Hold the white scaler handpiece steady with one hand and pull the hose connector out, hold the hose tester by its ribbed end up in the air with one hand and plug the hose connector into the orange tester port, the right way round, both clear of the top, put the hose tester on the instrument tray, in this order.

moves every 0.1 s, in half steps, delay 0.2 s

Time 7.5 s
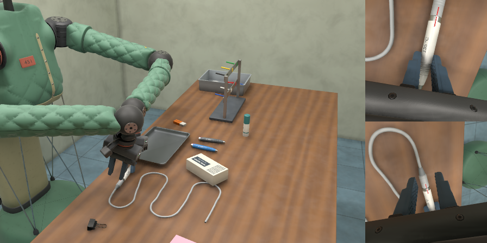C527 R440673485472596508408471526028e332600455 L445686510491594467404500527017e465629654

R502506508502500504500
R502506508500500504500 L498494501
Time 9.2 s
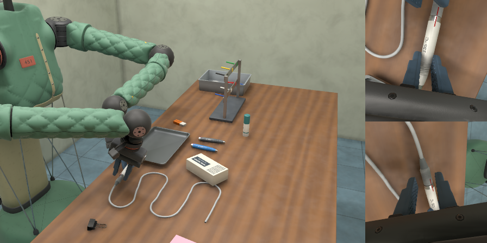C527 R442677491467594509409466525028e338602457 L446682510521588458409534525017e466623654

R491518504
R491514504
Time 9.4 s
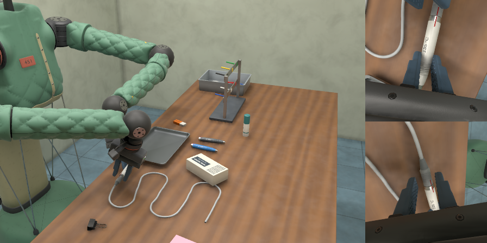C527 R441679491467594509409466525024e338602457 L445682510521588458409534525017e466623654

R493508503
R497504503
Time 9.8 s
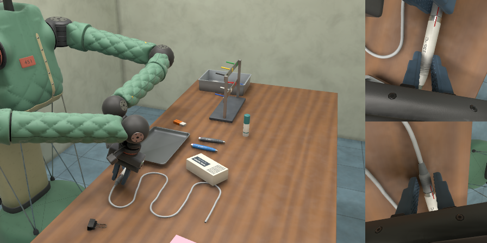C527 R440683491467594509409466525024e337604457 L445682510521588458409534525017e466623654

R498496501500500500476
hold
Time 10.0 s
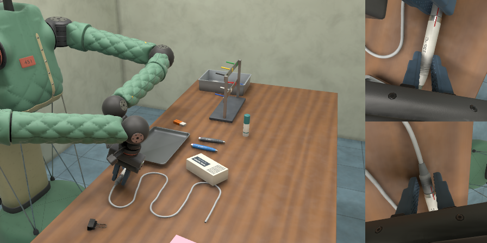C527 R440683491467594509409466525024e337604457 L445682510521588458409534525017e466623654

R499496503
hold
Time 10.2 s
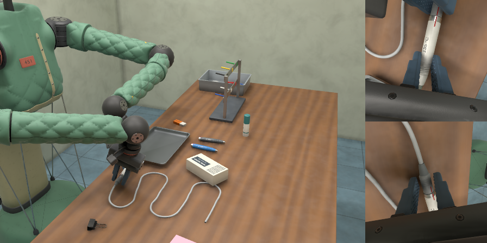C527 R440683491467594509409466525015e337604457 L445682510521588458409534525017e466623654

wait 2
R498496501 L500496504
R497496497498498501500 L502496508502500499500
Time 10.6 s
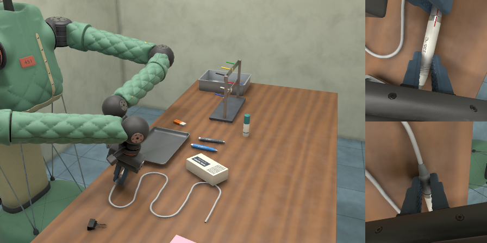C527 R440683491467594509409466525014e337604457 L445682510521588458409534525017e466623654

R496496491 L502498510
R496496486 L503498512502498499500e499496494
R493498481 Le499496494
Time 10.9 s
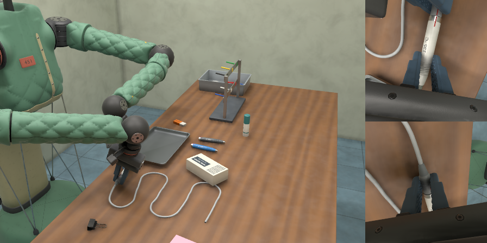C527 R440683491467594509409466524014e337604457 L445682510521588458409534525017e466622655

R492496477
R492496477 L501496506
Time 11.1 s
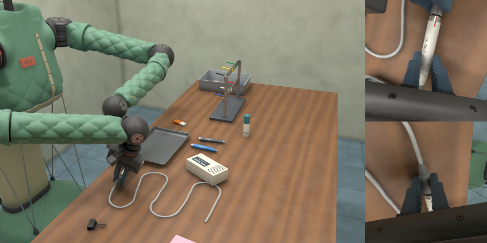C527 R440683491467594510409466524014e337605457 L446682510522588458409534525017e466622655

R494496483500500500500 L497496497
R494496487 L497498497498500501500
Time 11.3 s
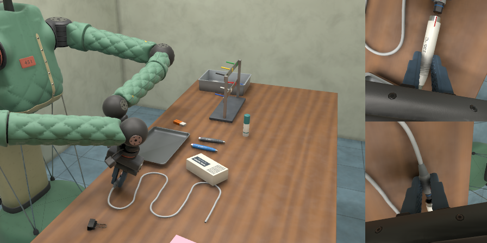C527 R439683487467594509409466525014e335605456 L446682511522589459409534525017e466621655

R495496489 L497498497
hold
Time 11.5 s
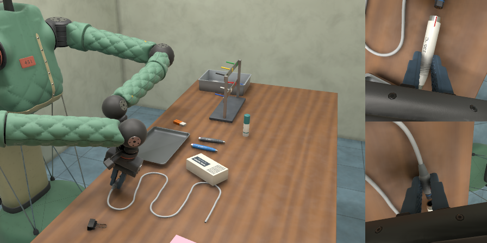C527 R438683485467594509409466525014e334605456 L446682510522589459409534525017e466621654

hold
L499496503
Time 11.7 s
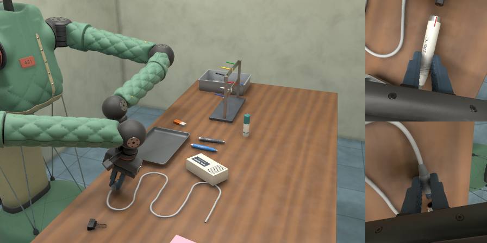C527 R438683484467594509409466525014e334605456 L446682510522589459409534525017e466622654

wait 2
L499498503502500508500
L499500503505500520500
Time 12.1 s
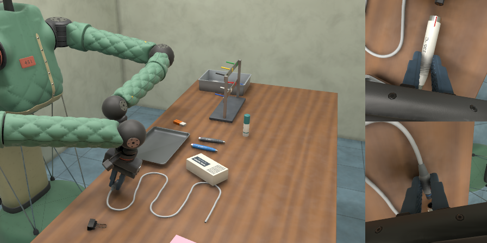C527 R438683484467594509409466525014e334605456 L446682510522589459409534525017e466622654

L499502503509502533500
L497504503510502540500
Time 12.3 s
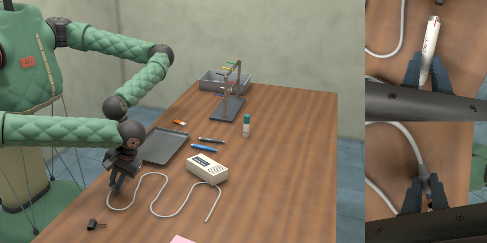C527 R438683484467594509409466525014e334605456 L445683510520589459408531525017e466622654

L499506503509500533500
L498508501506500523500
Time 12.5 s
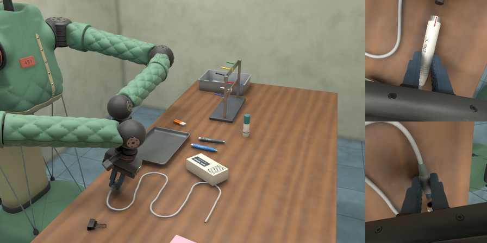C527 R438683484467594509409466525014e334605456 L445683510509592462405520526017e466624654

L496506502504500514500
L497504503
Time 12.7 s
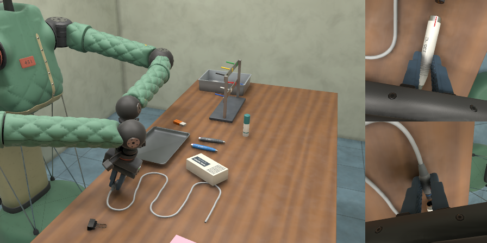C527 R438683484467594509409466525014e334605456 L445684510496594466404506527017e465627654

hold
L499498503499500498510
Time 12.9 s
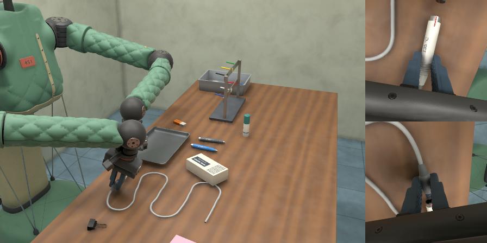C527 R438683484467594509409466525014e334605455 L445685510491594467404500527017e465629654

L499496503500500500507
hold
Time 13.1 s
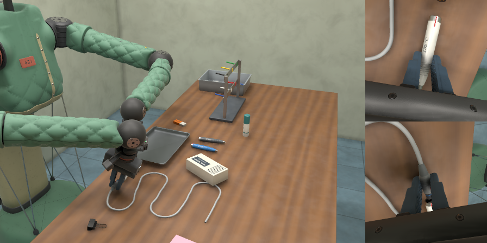C527 R438683484467594509409466525014e334605455 L445686510490594467404499527017e465629654

hold
hold
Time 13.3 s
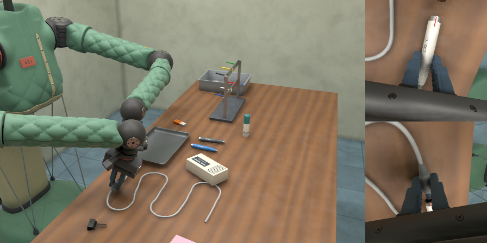C527 R438683484467594509409466525014e334605455 L445686510491594467404500527027e465629654

hold
hold
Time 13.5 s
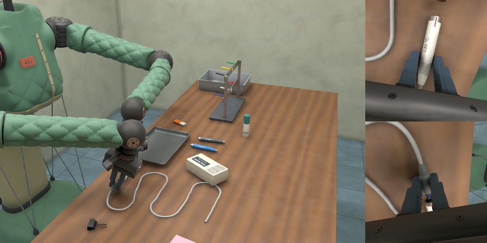C527 R438683484467594509409466525014e334605456 L445686510490594467404499527024e465629654

R498492501 L499492503
R498488501 L500488504499500498513
R498482501 L502480508
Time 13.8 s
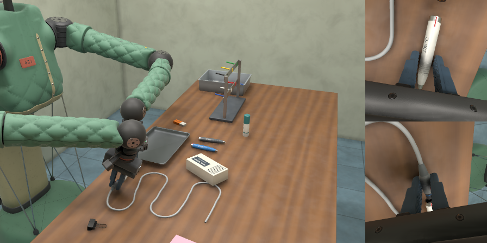C527 R438683484467594509409466525014e334605456 L445686510490594467404499527024e465629654

R498476501 L501472511500500500540
R497472499 L502460510e502486499
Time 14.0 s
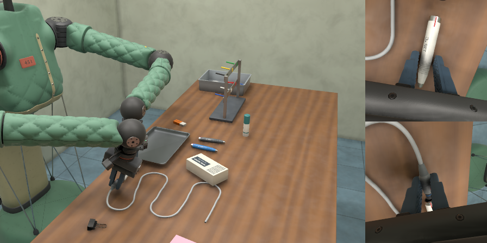C527 R438682484467594509409466525014e333604455 L445685510491594467404500527032e465629654

R497474499 L502454508500500500512e502480495
R497474499 L501446506e502478495
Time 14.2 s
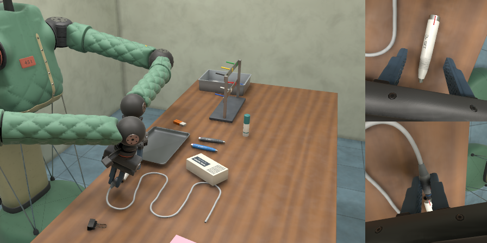C527 R438679484467594509409466525014e333603455 L446682511491594467404500527064e465627655

R497476499 L500448504e500484491
R498480501 L502456504e499486489
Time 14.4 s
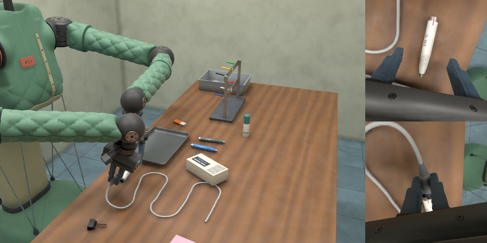C527 R437677483467594509409466525014e333602455 L446676512491594467404500527070e466624655

R498486501 L501472502
L499486503
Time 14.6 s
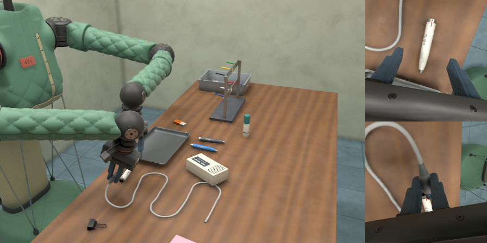C527 R437675483467594509409466525014e332601455 L446671512491594467404500527070e467621656

hold
L499496503
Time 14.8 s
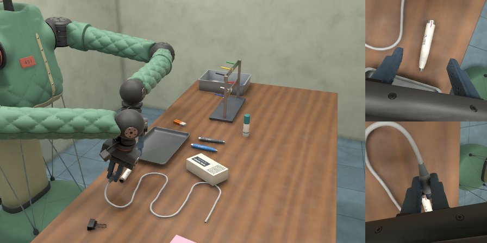C527 R437674483467594509409466525014e332601455 L446669512491594467404500527070e467620655

hold
L501494502498500501503
L515492504500498500500
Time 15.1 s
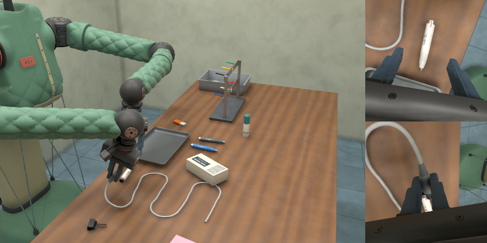C527 R437674483467594509409466525014e332601455 L446669512491594467404500527070e467620656

L533490509500494500505
L560484514501490502500
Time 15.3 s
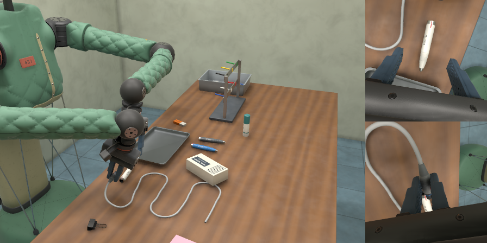C527 R437674483467594509409466525014e332601455 L447669512491594467404500527073e467620656

L585478518503486501504
L602474516503482501500e502488499
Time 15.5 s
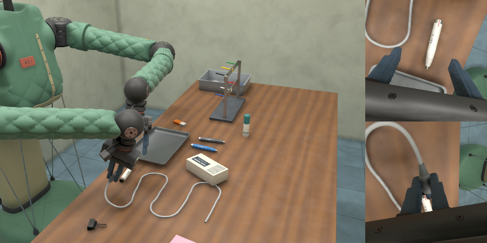C527 R437674483467594509409466525014e332601455 L451668513491594467403500524075e467619657

R499496503 L605472513503480501504e500486496
R499496503 L605472508503478501500e498486486
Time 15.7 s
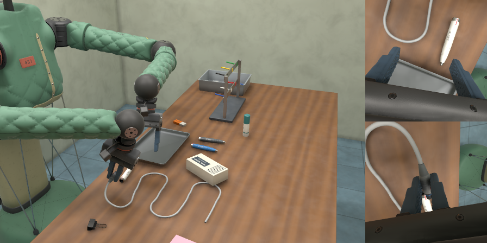C527 R437674483467594509409466525014e332601455 L462665514493594468402499518079e468618659

L607474503503476501505e495484476
L608476496503474503500
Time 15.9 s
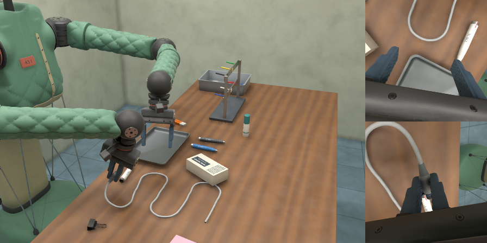C527 R437674483467594509409466525014e332601455 L474663515494595468401498510083e468616660

L605476489505472502507
L604480478505468502500
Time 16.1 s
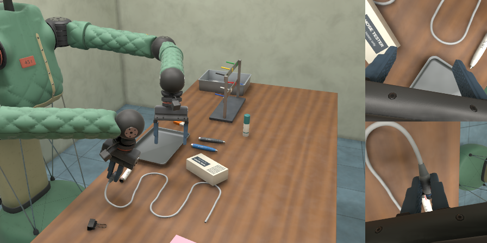C527 R437674483467594509409466525014e332601455 L486660515496595469400497501088e468613659

L598488470505462502500e470486406
L594498456505454502500e457484379
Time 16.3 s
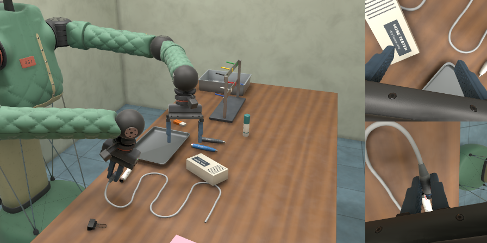C527 R437674483467594509409466525014e332601455 L497658513498596471401495490095e467611654

L582508449507450501500
L560526453508450503500
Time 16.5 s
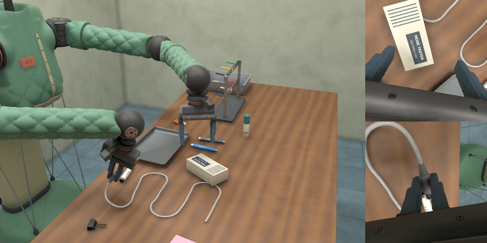C527 R437674483467594509409466525014e332601455 L509658509501596473403494475095e465609647

L538536463508452503500
L520536477506464499500
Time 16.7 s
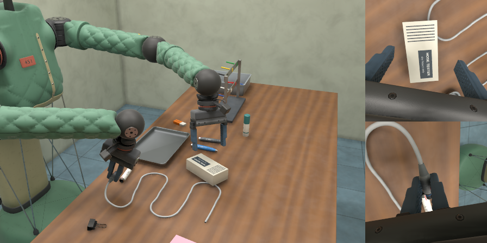C527 R437674483467594509409466525014e332601455 L517659503504597477410493457095e460607634

L505528491504478498500
L498514501
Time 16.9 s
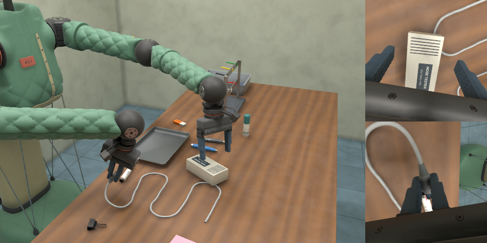C527 R437674483467594509409466525014e332601455 L521664499506598481419493442095e454608623

R500494504
hold
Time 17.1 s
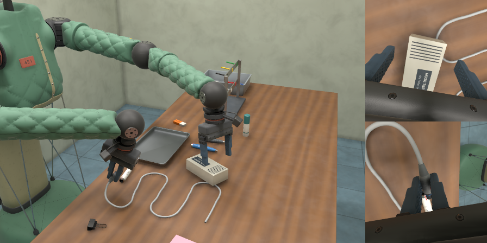C527 R437674483467594509409466525014e332601455 L522667499507598482422494437095e451609618

hold
R498498501 L496508502499500498495
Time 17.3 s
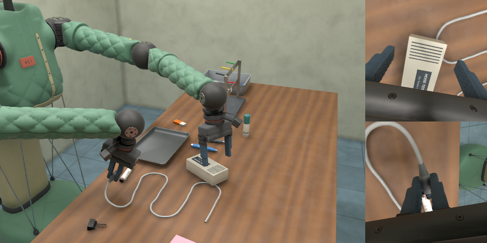C527 R437674483467594509409466525014e332601455 L522667498507598482422494437095e451609618

L498522501499498498488
L497538499
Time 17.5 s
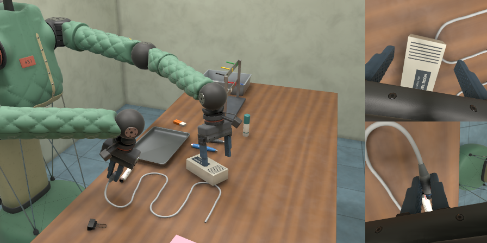C527 R437674483467594509409466525014e332601455 L522667498508598482422495437095e451609618

L498546496499500498489
L497548497
